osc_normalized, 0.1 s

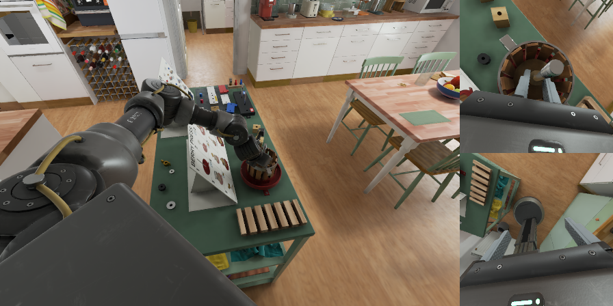R 320 -216 494, 0 0 -100, 0 -100 0, 110. L 635 287 105, 59 -4 -81, -6 -100 0, 25. Base. Head 38 46. Camera 112 49 736, 54 43 -72, 62 -78 0

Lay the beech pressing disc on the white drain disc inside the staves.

[0.000, 0.000, 0.000, 0.000, 0.000, 0.000, -1.00, 0.000, 0.000, -0.005, -0.001, -0.004, 0.003, 0.29, 0.000, 0.000, 0.000, 0.000, 0.000]
